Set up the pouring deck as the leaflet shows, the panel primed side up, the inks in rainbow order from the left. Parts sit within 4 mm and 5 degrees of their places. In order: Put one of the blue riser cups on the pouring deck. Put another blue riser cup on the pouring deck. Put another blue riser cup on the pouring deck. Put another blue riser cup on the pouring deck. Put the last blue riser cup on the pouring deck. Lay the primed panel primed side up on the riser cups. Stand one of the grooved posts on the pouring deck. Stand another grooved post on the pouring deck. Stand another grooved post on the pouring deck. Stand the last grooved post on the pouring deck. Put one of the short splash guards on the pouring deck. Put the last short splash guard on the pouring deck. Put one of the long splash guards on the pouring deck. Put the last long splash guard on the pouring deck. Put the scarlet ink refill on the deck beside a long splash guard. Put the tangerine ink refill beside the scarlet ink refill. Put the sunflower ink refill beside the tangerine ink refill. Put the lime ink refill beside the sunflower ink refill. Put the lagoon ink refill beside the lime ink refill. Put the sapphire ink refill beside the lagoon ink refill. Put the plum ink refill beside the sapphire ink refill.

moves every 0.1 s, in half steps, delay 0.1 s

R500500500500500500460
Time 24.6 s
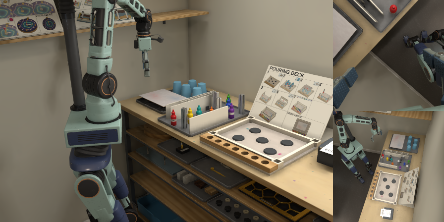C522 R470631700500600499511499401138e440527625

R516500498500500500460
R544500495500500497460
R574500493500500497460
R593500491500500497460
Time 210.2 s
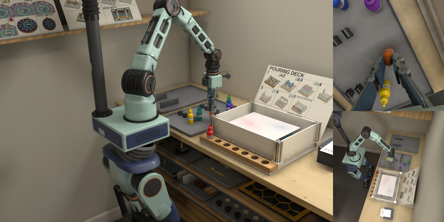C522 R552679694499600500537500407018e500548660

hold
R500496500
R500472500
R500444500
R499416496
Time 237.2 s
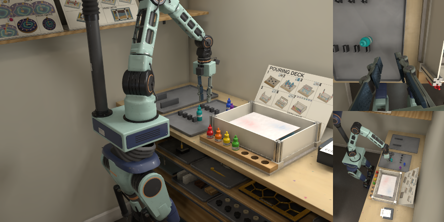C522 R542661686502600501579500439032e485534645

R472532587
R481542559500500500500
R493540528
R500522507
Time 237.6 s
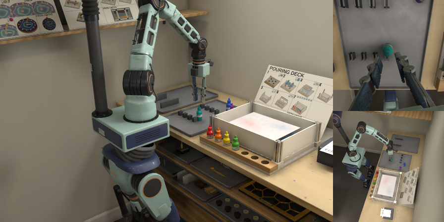C522 R536668702500600499579499438032e484542658

hold
hold
R502520499
R503540500
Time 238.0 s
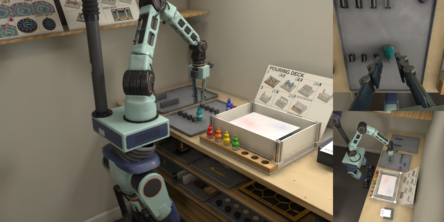C522 R537670702501600500579500439032e484543659

R503546500
R502540499
R499522498
hold
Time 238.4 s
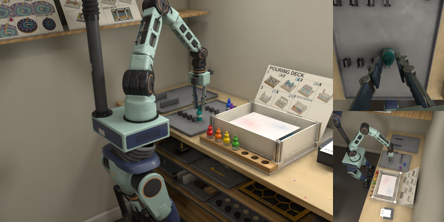C522 R537679702500600500579500439032e487547664

R500500500
hold
R502500499500500500478
hold
hold
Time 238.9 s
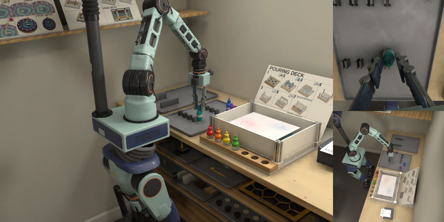C522 R537679702500600500579500439032e488547664

hold
hold
hold
hold
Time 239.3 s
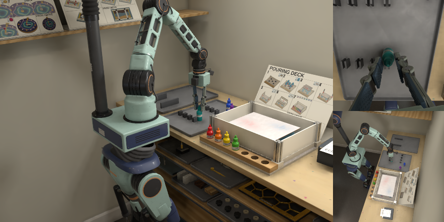C522 R537679702500600500579500439024e488547664

hold
R500496500
R500474500
R500444500
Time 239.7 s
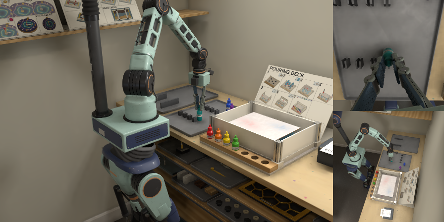C522 R537679702500600500579500439018e488547664

R501416494500502500500
R504400485498506501500
R511400467498510501500
R519412449498512501500
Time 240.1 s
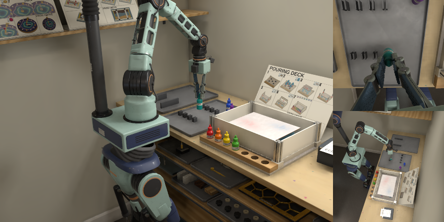C522 R538660700500600500577500436018e483540655

R526428431500516500500
R531446418500520500500
R535462405498524501500e496478451
R535476400498528501500
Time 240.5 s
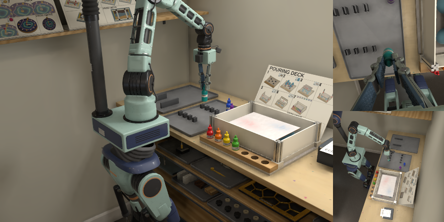C522 R544645684501600501568500427018e481532640

R535488400498530501500
R537496398497532500500
R539500397497532500500
R537500398500530500500
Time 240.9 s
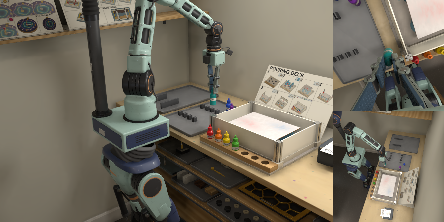C522 R551643662500600500549500413018e482529631

R536500397500530500500
R535500400497528500500
R537500398497526500500
R537500398497524500500e520504500
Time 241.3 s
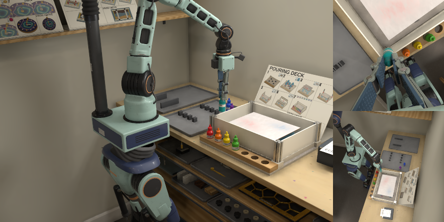C522 R559643639500600500529500404018e485528626

R537502398499522498500e526506505
R537506398499518498500e534510505
R537514401e544514505
R535524400
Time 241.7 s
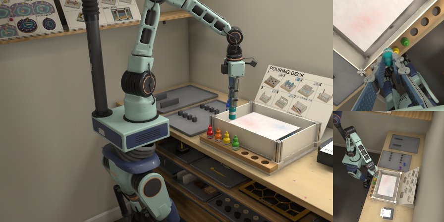C522 R567644617500600500514500401018e491529626

R534540408
R530556419
R523576436
R515588457
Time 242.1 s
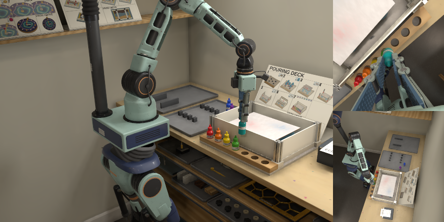C522 R574654598500600500514500401018e505534627

R508580477
R502560493
R498530501
R498510501
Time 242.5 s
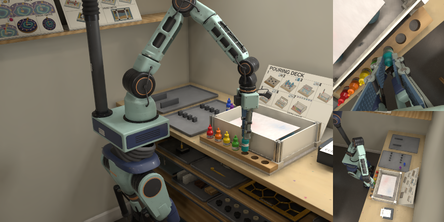C522 R575670594500600500514500401018e517541627

R501500502500502500500
hold
hold
hold
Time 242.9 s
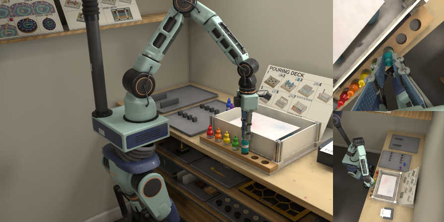C522 R576670594500600500514500401018e518542627

R500504500
R502508499
R502512499
R500512500
